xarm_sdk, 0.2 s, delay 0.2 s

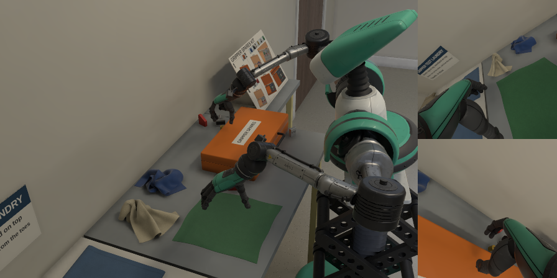R 543 -302 920, -1 -2 -100, 95 -32 0, 56, tips 15 11 124, 24 82 125, 6 82 125, -10 41 66, -21 39 59. L 413 301 982, 0 0 -100, -100 2 0, 96, tips 15 12 123, 21 -106 124, 4 -106 125, -13 -107 122, -28 -104 102. Base. Camera 183 1346 1838, 21 -83 -51, -98 -21 -6
right.set_servo_cartesian([542.7, -302.5, 919.8, -180.0, 1.0, 71.1])
right.set_gripper_position(498)
right.move_thumb(14.8, 10.9, 124.1)
right.move_index(23.8, 82.3, 125.0)
right.move_middle(6.2, 82.1, 125.0)
right.move_ring(-9.5, 40.5, 65.6)
right.move_little(-21.0, 38.7, 59.2)
left.set_servo_cartesian([412.5, 300.9, 982.0, -180.0, -0.2, -91.0])
left.set_gripper_position(850)
left.move_thumb(15.1, 12.0, 123.1)
left.move_index(21.1, -105.7, 124.2)
left.move_middle(4.0, -106.2, 125.3)
left.move_ring(-12.5, -106.9, 121.6)
left.move_little(-28.1, -104.4, 102.2)
base.move(0.0, 0.0, 0.0)

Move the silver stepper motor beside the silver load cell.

right.set_servo_cartesian([566.9, -386.7, 920.3, -179.7, 0.6, 88.8])
right.set_gripper_position(501)
right.move_thumb(14.8, 10.8, 124.1)
right.move_index(23.8, 82.5, 125.0)
right.move_middle(6.2, 82.9, 124.9)
right.move_ring(-9.5, 40.5, 65.7)
right.move_little(-20.5, 38.8, 58.4)
left.set_servo_cartesian([412.6, 301.1, 981.8, -180.0, -0.1, -91.0])
base.move(-0.1, 0.0, 0.0)
